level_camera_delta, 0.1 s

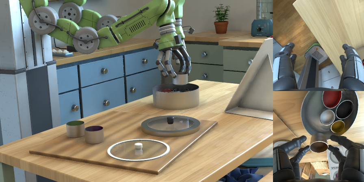R 135 314 1660, 17 96 -21, 76 1 65, 60, tips 18 -38 139, 18 38 139, -18 34 148, -18 -32 148. L 160 319 2019, 0 100 0, 27 0 -96, 126, tips 18 74 147, 18 -74 147, -18 -74 147, -18 74 147. Base. Camera 446, -1 22 98, 100 5 0

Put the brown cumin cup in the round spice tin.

R514503514501509499501i500500500m500491499r500509499 L500500500 B500500500
